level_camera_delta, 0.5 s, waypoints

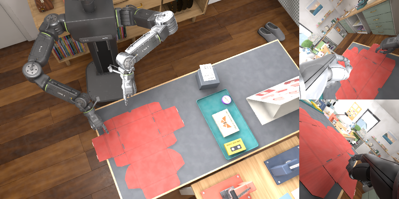R -240 1370 360, 11 97 -22, 57 -24 -78, 0, tips 27 66 79, 24 92 102, 4 34 54, -8 32 50, -19 31 46. L -84 1176 485, 0 100 0, -16 0 99, 0, tips 28 -66 79, 24 -92 102, 5 -34 54, -9 -32 49, -19 -31 46. Base. Camera 1440, 2 93 36, 100 -3 0

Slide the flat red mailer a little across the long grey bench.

R501542499500500499500t501500501i500500500m500500500r500500500l500500500 L540569498491504498500t500500500i500500500m500500500r500500500l500500500 B500500500
